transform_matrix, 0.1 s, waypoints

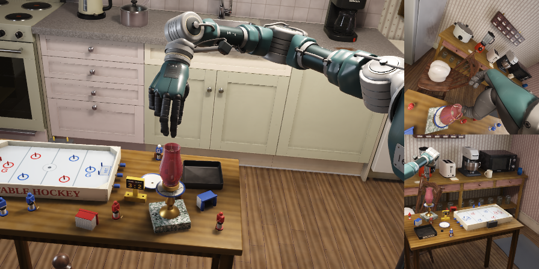R 487 -321 304, 4 10 -99, 54 84 11, 55, tips 15 12 124, 24 82 126, 7 82 125, -10 40 66, -22 39 60. Camera 743 473 770, -33 -80 -50, -94 34 7
matrix: -0.843 0.536 0.040 0.487 0.537 0.837 0.101 -0.321 0.021 0.107 -0.994 0.304; gripper: 0.055; thumb: 0.015 0.012 0.124; index: 0.024 0.082 0.126; middle: 0.007 0.082 0.125; ring: -0.010 0.040 0.066; little: -0.022 0.039 0.060

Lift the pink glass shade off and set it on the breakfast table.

matrix: -0.833 0.553 0.029 0.487 0.554 0.831 0.051 -0.331 0.004 0.059 -0.998 0.301; thumb: 0.014 0.012 0.124; little: -0.021 0.039 0.060
